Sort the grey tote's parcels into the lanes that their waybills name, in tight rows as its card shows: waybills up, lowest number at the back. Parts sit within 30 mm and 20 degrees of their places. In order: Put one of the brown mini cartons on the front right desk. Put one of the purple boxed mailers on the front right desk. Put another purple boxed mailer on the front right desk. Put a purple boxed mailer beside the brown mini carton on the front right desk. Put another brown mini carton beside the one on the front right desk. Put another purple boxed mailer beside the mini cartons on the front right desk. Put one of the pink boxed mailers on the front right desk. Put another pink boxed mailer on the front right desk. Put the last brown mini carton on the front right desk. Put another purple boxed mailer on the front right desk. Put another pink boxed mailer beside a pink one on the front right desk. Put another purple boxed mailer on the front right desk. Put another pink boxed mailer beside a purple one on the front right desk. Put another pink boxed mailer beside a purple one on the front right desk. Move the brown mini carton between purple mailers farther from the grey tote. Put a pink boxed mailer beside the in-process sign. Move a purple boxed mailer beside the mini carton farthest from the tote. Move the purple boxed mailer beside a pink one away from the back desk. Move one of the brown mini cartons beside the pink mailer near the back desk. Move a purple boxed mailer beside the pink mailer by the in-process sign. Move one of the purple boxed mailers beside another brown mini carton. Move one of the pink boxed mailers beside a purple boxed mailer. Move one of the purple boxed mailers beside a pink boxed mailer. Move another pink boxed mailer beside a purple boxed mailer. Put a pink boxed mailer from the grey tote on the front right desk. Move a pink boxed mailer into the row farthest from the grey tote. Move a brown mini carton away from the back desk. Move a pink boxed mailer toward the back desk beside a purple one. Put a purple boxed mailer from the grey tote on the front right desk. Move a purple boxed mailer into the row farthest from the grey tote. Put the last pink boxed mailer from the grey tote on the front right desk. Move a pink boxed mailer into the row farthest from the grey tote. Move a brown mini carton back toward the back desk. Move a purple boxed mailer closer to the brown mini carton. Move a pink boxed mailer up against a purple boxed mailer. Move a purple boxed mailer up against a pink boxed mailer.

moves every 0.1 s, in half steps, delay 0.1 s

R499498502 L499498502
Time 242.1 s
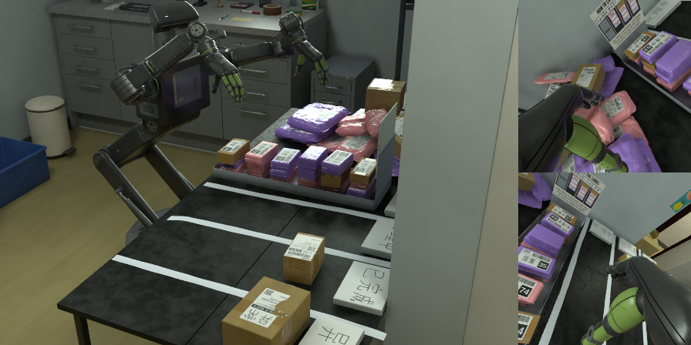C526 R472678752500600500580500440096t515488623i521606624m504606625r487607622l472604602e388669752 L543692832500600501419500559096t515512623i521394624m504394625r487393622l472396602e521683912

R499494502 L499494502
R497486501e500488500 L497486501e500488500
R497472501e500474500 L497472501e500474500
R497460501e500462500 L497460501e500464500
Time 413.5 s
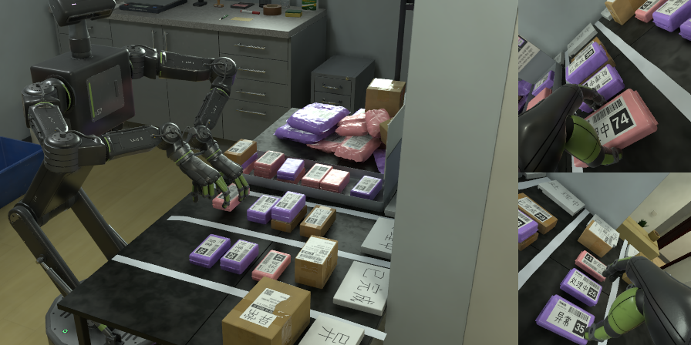C526 R462722648506600497590493457084t514497625i523597625m507596625r490540566l479539559e374666616 L471755717506600497410507543064t514493625i524415625m506414625r490457556l478459551e464673796

L499498504
L499498502
hold
hold
L497516501
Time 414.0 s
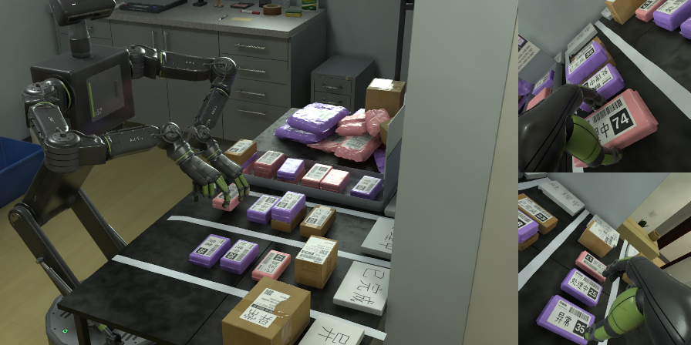C526 R462721649506600497590493457084t514497625i523597625m507596625r490540566l479539559e374666616 L472755718506600497410507543064t514493625i524415625m506414625r490457556l478459551e464673796

L497532501500498500500
L497536501
L498530499
L497518501t503465494
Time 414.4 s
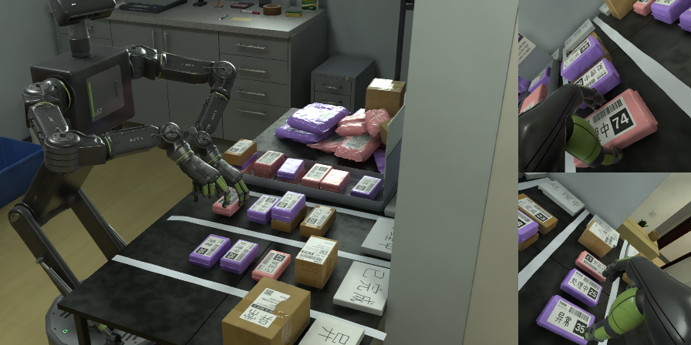C526 R462721649506600497590493457084t514497625i523597625m507596625r490540566l479539559e374666616 L472761718506600497410507543064t514493624i524415625m506414625r490457556l478459551e463678795

hold
hold
R500500500 L497506503500500500500t503473497i499514499m499513498
L497500503t501491500i500505500m500504500
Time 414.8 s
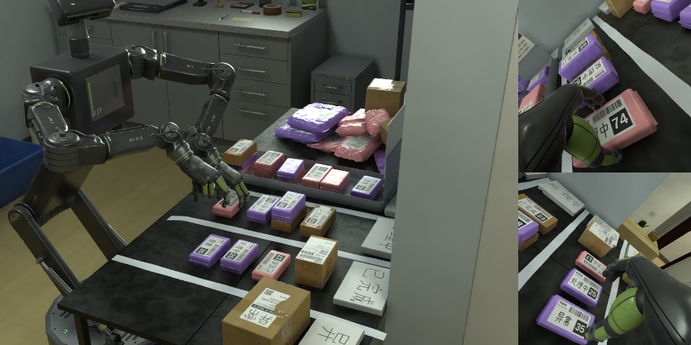C526 R462722649506600497590493457084t514497625i523597625m507596625r490540566l479539559e374666616 L472761717506600497410507542064t514494624i524415625m506414625r490457556l478459551e463678795

Lt500501500i500499500m500499500
L497496503t500503500i500497500m500497500
L497474508t500504500i500495500m500495500e504482508
L500450517t501510500i500489500m500489500r500502503l500501502e505462521
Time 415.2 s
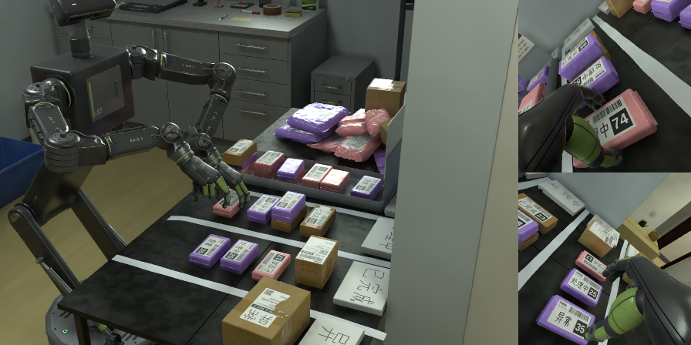C526 R462722649506600497590493457084t514497625i523597625m507596625r490540566l479539559e374666616 L471761718506600497410506542070t514497624i524412625m506412625r490457556l478459551e463676796

L501434539t501507500i500492500m500492500r500501503l501502505
L504430561t501503500m500496500r500502506l500501504
L507434577r500501503
L507442583r500500502l500500502
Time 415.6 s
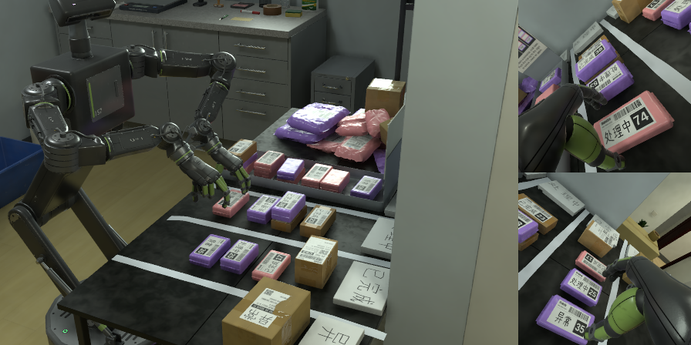C526 R462722649507600497590493457084t514497625i523597625m507596625r490540566l479539559e374666616 L473745730507600497410507542085t515503624i524404625m506404626r490459561l478460556e461667811

L509446585r500500502e461460594
L508448587e450462595
L508448587r500500502l500500502
L509450590r500500502
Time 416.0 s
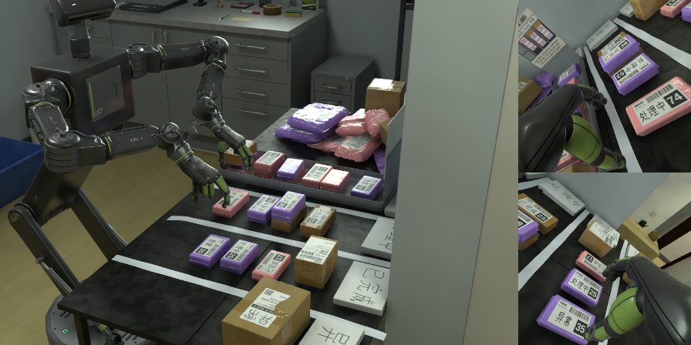C526 R462721649507600497590493457084t514497625i523597625m507596625r490540566l479539559e374665616 L475734748506600497410507542084t515503624i524404625m506404626r490459563l478460557e450659832

L508456592r500500502
L507460591l501500501
L508476594r500501501
L508496592r500501501
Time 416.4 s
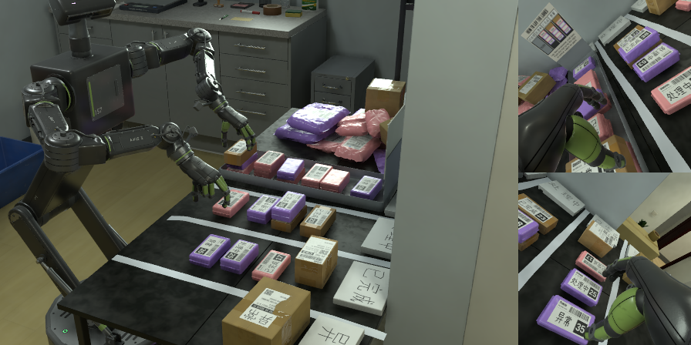C526 R462721649506600497590493457084t514497625i523597625m507596625r490540566l479539559e374666616 L476727768506600497410507542084t515503624i524404625m506404626r490459565l479460559e429659851

L509516579l500501501e425518540
L504524561e445518523
L502516532
hold
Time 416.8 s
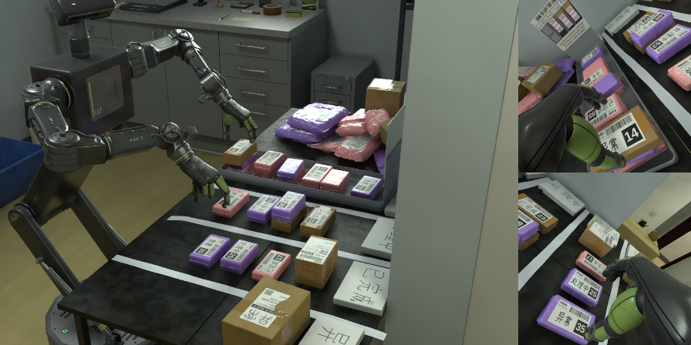C526 R462722649506600497590493457084t514497625i523597625m507596625r490540566l479539559e374666616 L478730781506600496410507542084t515503624i524404625m506404626r490460566l478461560e417663858

L498498499
hold
L496500499
L496522501
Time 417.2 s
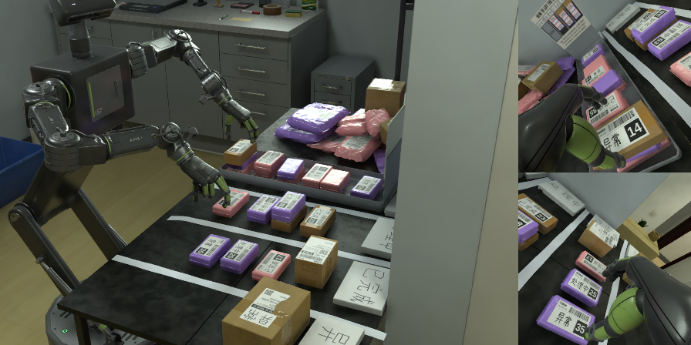C526 R462722649506600497590493457084t514497625i523597625m507596625r490540566l479539559e374666616 L478731781506600497410507542084t515503624i524404625m506404626r490460566l478461560e417662858

L497544501
L497552501
L496546501
L494526500
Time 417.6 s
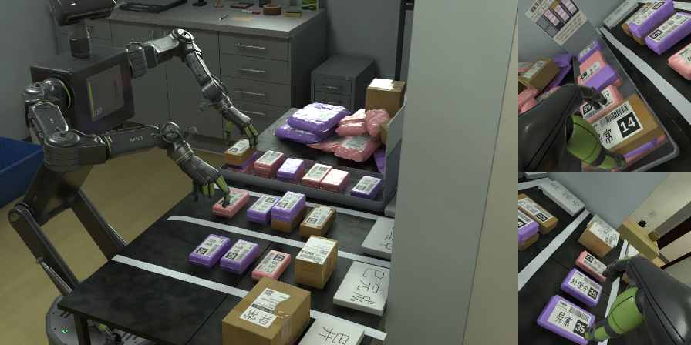C526 R462722649506600497590493457084t514497625i523597625m507596625r490540566l479539559e374666616 L478740782506600497410507542084t515503624i524404625m506404626r490460566l478461560e421662856

L496508499
hold
hold
Lt500495500i500506500m500504500
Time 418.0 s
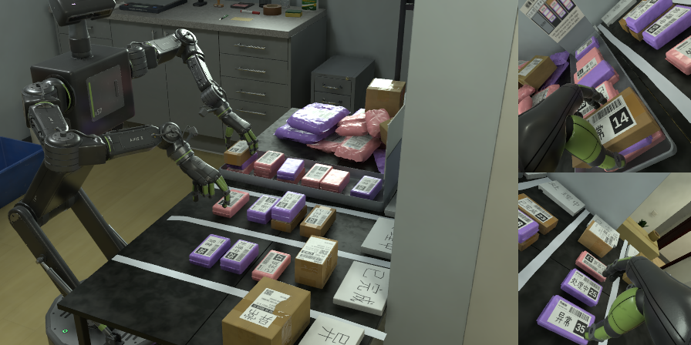C526 R462721649506600497590493457084t514497625i523597625m507596625r490540566l479539559e374666616 L478742782506600497410507542084t515503624i524404625m506404626r490460566l478461560e422662855

hold
Lt500495500i500505500m500505500
Lt500495500i500505500m500505500
Lt500495500i500506500m500505500
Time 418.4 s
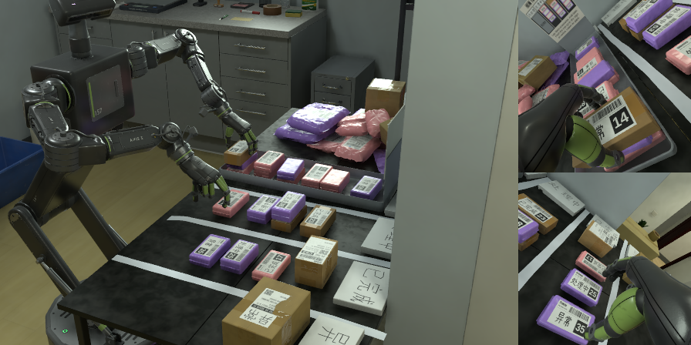C526 R462722649506600497590493457084t514497625i523597625m507596625r490540566l479539559e374666616 L478742782506600497410507542070t515496624i524411625m506410626r490460566l478461560e422662855

Lt500495500m500505500
Lt500496500i500505500m500505500
Lt500501500i500501500m500505500
Lt500501500m500505500
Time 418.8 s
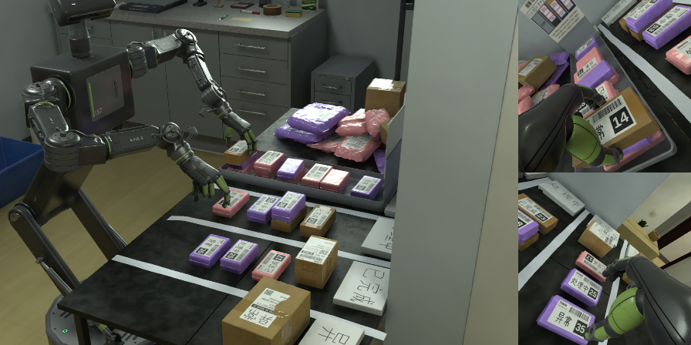C526 R462722649506600497590493457084t514497625i523597625m507596625r490540566l479539559e374666616 L478742782506600497410507542065t515496624i524415625m506416626r490460566l478461560e422662855

Lt500488500i499506500m500505499r500500499l501499499
Lt501473498i499512500m500509498r500500497l501500497
Lt502463494i499517499m500514497
R496498494 Lm500515497r500500497l501500497
R486496474 Lt502465493i499518497m500517496r500500497l501500497
